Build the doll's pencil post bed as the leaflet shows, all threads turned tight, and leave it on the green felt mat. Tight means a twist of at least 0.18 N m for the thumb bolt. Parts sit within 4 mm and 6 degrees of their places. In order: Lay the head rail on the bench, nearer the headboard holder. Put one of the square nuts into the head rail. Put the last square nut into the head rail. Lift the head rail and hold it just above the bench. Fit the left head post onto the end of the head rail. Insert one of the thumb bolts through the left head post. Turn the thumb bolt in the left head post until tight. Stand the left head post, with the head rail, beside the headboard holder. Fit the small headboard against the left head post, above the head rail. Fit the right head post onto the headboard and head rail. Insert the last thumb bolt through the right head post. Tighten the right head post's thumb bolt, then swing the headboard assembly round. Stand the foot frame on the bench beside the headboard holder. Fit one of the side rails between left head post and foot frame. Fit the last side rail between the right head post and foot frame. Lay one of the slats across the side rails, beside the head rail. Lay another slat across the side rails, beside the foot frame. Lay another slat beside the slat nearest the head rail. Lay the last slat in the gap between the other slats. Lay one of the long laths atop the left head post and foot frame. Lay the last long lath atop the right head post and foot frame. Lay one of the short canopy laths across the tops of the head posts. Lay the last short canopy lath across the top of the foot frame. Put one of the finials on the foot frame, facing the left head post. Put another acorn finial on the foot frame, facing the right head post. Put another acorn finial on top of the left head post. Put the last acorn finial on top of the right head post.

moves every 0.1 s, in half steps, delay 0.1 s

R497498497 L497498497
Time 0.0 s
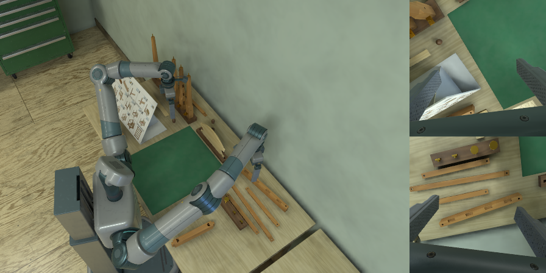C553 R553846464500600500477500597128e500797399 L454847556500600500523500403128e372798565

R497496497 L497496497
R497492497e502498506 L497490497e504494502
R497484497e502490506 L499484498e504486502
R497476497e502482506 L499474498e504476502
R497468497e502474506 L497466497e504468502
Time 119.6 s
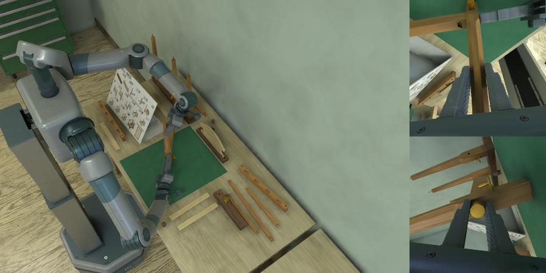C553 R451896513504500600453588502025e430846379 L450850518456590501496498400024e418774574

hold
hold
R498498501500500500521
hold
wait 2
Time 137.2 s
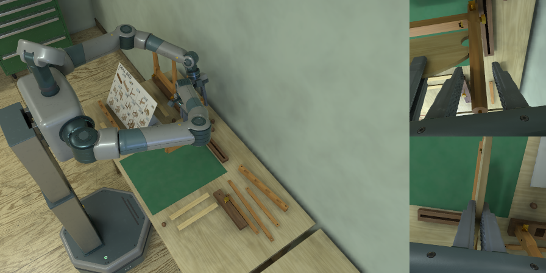C553 R473859541498600499443500582009e491772461 L495845558522590463583503556048e398769605

L464386550504508499500
L466408548512520498500
L466438541518532496500
L469468534522540497500
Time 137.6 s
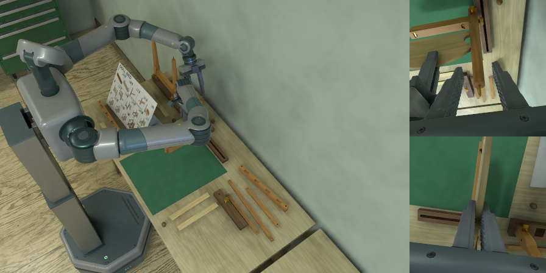C553 R473858541498600498443500582009e491772461 L490828566522591464585501553048e393759611

L472482529524544496500
L473492526526544495500
L473492526526544495500
L473494526525544493500
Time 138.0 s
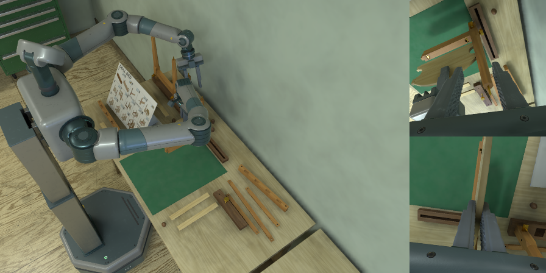C553 R473859541498600499443500582009e491772461 L486824572516594472595493531048e392754611

L474496528526544495500
L476498527525544493500
L476496527526544495500e496478499
L476496527525544493500
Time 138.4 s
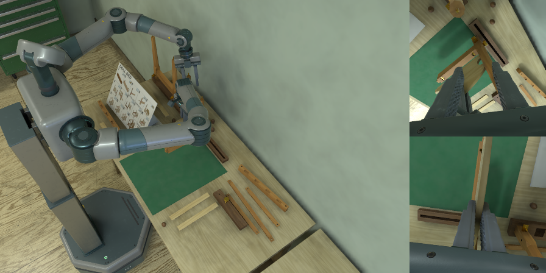C553 R473858541498600498443500582009e491772461 L482824576514597482599487506048e390752612

L475498525526544495500
L475498525525542493500
L476498527526542495500
L477498527525542493500
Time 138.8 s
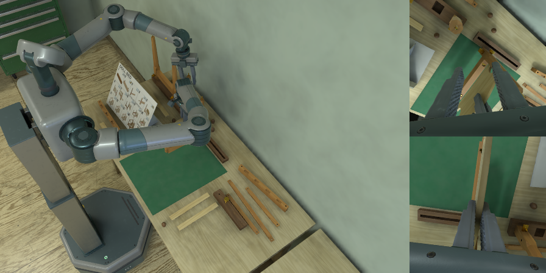C553 R473858541498600498443500582009e491772461 L479823581514599492597485479048e388748613

L477498527526544495500
L477498527525544493500
L477498527526544495500
L477498527525544493500
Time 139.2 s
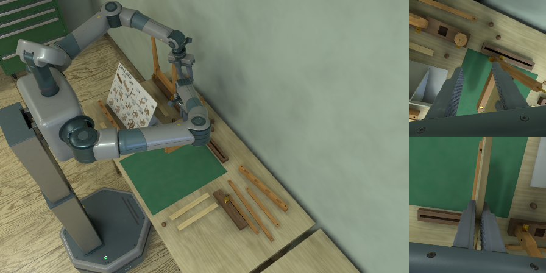C553 R473858541498600498443500582009e491772461 L475823585517599503588486454048e385745615

L479496526526544495500
L479496524525542493500
L481496524523540494500
L484496520521536495500
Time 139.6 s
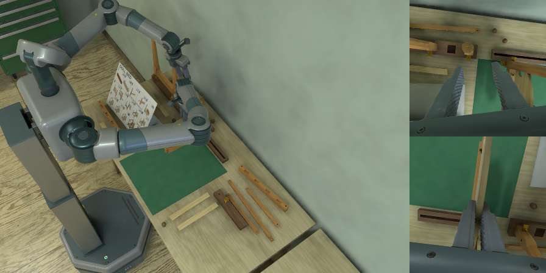C553 R473858541498600498443500582009e491772461 L472823590522597512573492432048e381743618

L487496517518530496500
L487498513514522497500
L490498508510516499500
hold
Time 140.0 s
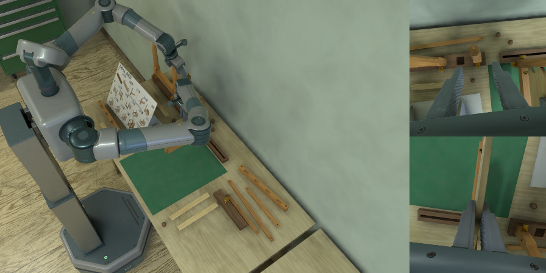C553 R473858541498600498443500582009e491772461 L470823593527594518559498420048e377742620

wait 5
L499498498
hold
hold
L502508499
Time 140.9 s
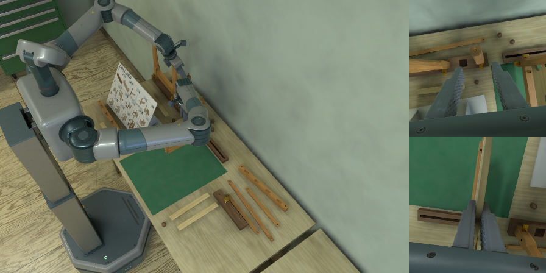C553 R473858541498600498443500582009e491772461 L469823594528594519556500417048e377742621

L505520502
L511546507
L517568513e525540492
L522586516
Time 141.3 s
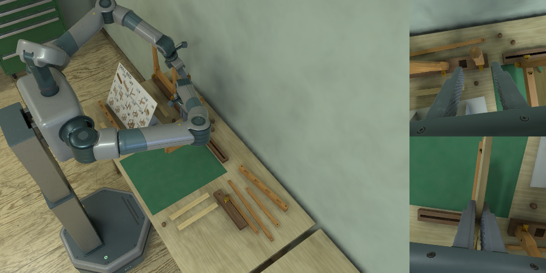C553 R473858541498600498443500582009e491772461 L471828595528594519556500417048e378744620

L525590519
L523586518
L520576514
L514556510
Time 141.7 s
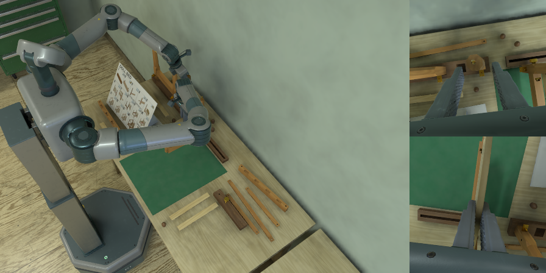C553 R473858541498600499443500582009e491772461 L475842598528594519556500417048e382752619

L508538506
L503520503
hold
L500500500
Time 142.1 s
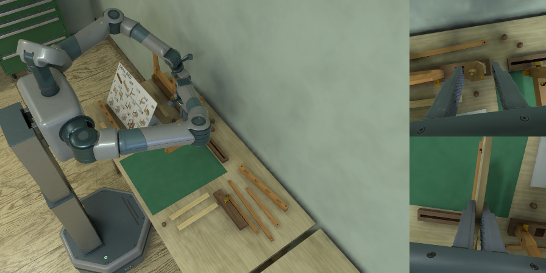C553 R473858541498600498443500582009e491772461 L477849599528594519556500417048e383757618

hold
L499498498500500500460
L497498499500500500460
L497498499500500500462
hold
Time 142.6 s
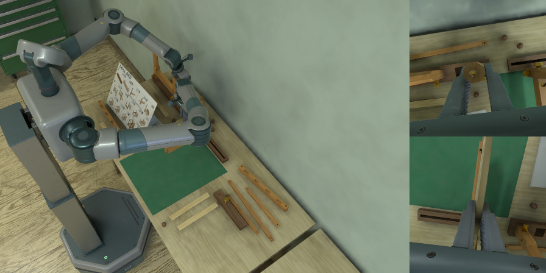C553 R473858541498600498443500582009e491772461 L477849599528594519556500417024e384758618

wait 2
L497484499
L495466498500502500500
L482442489500508500500
L463430477500516500500
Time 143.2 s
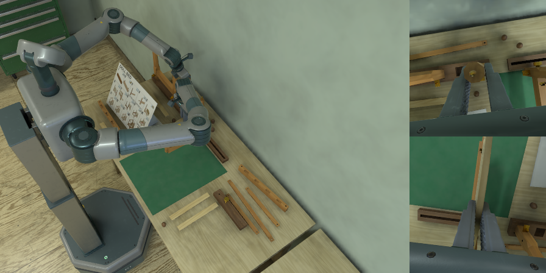C553 R473859541498600499443500582009e491772461 L477846599528594519556500417024e383757618

L434444461502530499500
L410466448502540499500
L398486438502548499500
L398494431500550500500e438488534
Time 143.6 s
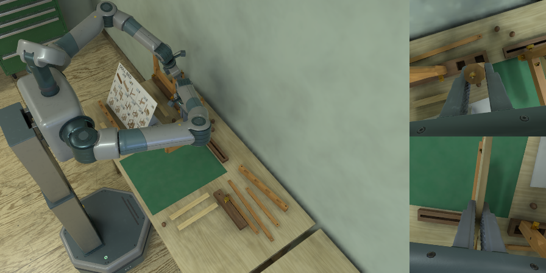C553 R473858541498600498443500582009e491772461 L467838593532594515541501409024e376751623

L405498425501552502500
L415500419501552502500
L424498414503552501500
L431498409502552499500
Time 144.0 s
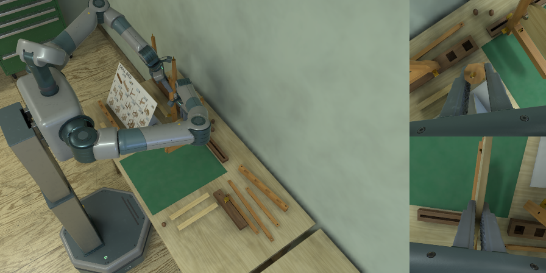C553 R473858541498600498443500582009e491772461 L452838581535594506514501401024e366749628

L437498408502552499500
L440498404500552500500e506494494
L447498400501552502500
L452500398502552499500
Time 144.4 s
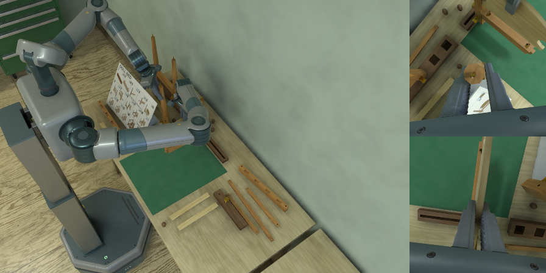C553 R473858541498600498443500582009e491772461 L442838566535593497484502401024e364749629

L456502397502552499500
L461506393502552499500
L468508388502552499500
L474512386502552499500
